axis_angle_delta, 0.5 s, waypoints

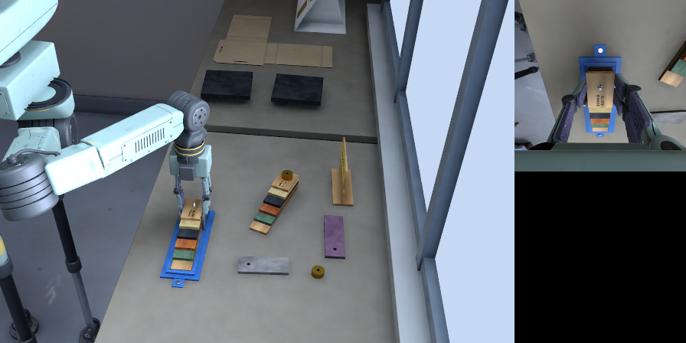R 558 -11 65, 0 0 -100, 100 9 0, 44. Base. Camera 885 -1007 971, -14 77 -62, 98 19 2

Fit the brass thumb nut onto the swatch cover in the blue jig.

position: 0.0 0.0 0.1; gripper: 5.8
